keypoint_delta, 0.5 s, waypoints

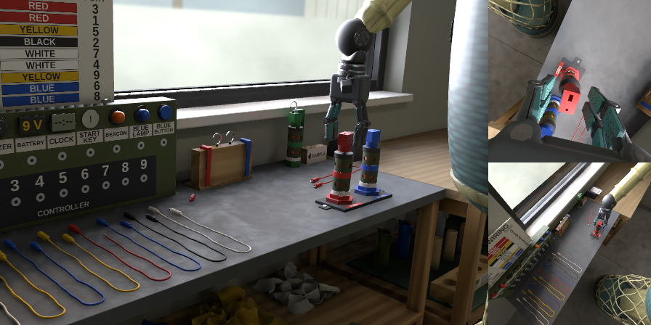R 256 250 1295, 0 100 -1, -83 0 56, 61. Base. Camera 423, 1 24 97, 100 -5 0

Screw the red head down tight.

R500500500450500533549500465 B500500500
